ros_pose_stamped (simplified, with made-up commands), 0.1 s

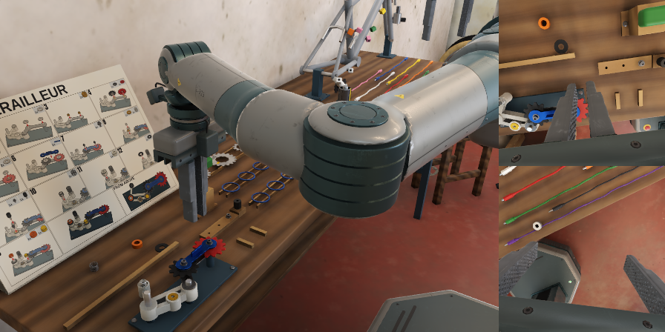R 327 -500 1009, 0 0 -100, -56 -83 0, 128. L 472 545 868, 0 1 -100, 0 -100 -1, 14. Base. Camera 3 1075 1323, 49 -74 -46, -83 -56 0
right_pose: {position: {x: 0.3266, y: -0.5001, z: 1.0091}, orientation: {x: -0.955, y: 0.296, z: -0.001, w: 0.000}}
right_gripper: {position: 0.1280}
left_pose: {position: {x: 0.4720, y: 0.5451, z: 0.8685}, orientation: {x: -1.000, y: 0.001, z: -0.001, w: 0.004}}
left_gripper: {position: 0.0144}
base: {forward: 0.0000, left: 0.0000, turn_left: 0.000}

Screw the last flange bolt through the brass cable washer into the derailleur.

left_pose: {position: {x: 0.4769, y: 0.4745, z: 0.8586}, orientation: {x: -1.000, y: 0.001, z: 0.001, w: -0.001}}
base: {forward: 0.0000, left: 0.0001, turn_left: 0.000}
